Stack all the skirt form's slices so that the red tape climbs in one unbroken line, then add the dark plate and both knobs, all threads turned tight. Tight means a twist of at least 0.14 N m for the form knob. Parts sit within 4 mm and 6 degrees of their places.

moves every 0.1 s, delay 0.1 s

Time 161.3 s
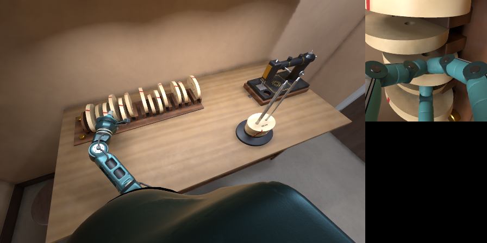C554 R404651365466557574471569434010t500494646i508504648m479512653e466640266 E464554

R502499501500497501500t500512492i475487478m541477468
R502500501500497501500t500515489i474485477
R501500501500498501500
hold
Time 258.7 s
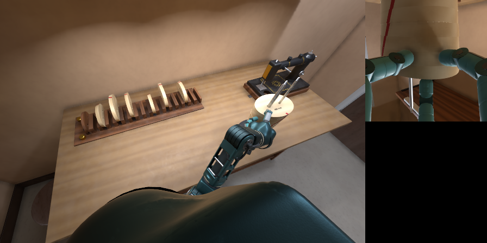C554 R582620343550529581434452558036t500474653i523513653m477513652e511641269 E464554

R481488486499498499500
R463494494496493494500
R447503506493488489500
R434508513491484485500
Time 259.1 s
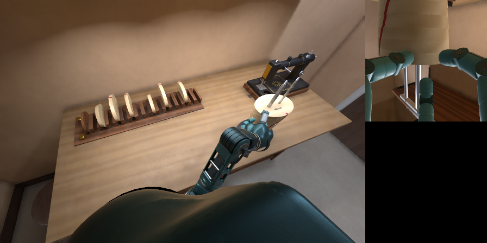C554 R573618340548529583430456556036t500474653i523513653m477513652e508643267 E464554

R428508515491482483500
R427508517491479482500
R428509519492478482500
R428510521492477482500
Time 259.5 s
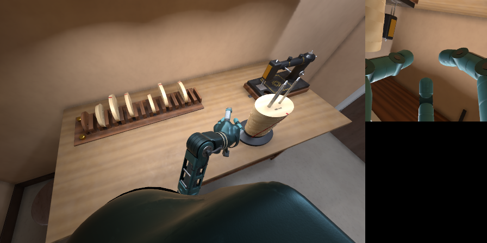C554 R543621346533531589410482539036t500474653i523513653m477513652e495646257 E464554

R428510521493477482500
R427511520493477482500
R427512518494477482500
R426511516494477482500
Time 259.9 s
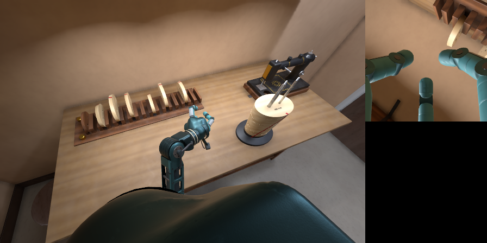C554 R512625355512536593401511509036t500474653i523513653m477513652e491647251 E464554

R426512514495477481500
R426512512496477481500
R425512511496478481500
R425512511497479481500
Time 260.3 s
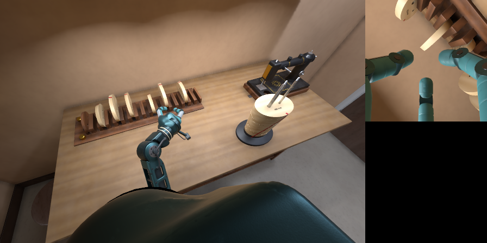C554 R480631360493542590411538475036t500474653i523513653m477513652e488647251 E464554

R425513510498480481500
R425514509498480482500
R424514509498480482500
R426513508499481482500
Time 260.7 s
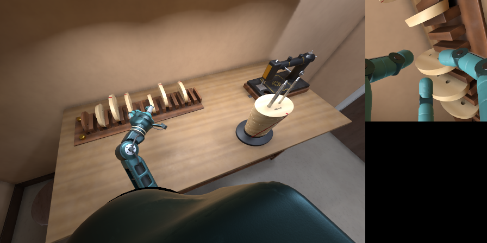C554 R447636364480549585436559451036t500474653i523513653m477513652e481646257 E464554

R431512506499483483500
R444510503499486486500
R459506501500490490500
R479503501500494495500
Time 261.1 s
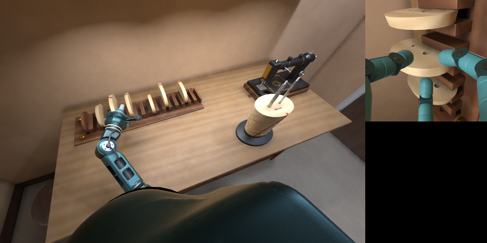C554 R418642366474556578466571438036t500474653i523513653m477513652e471642264 E464554

hold
R501500501
hold
hold
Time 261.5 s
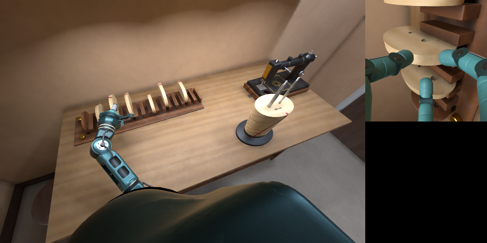C554 R413642366472558577473572436036t500474653i523513653m477513652e468641266 E464554

hold
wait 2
R501501501
hold
R500500500
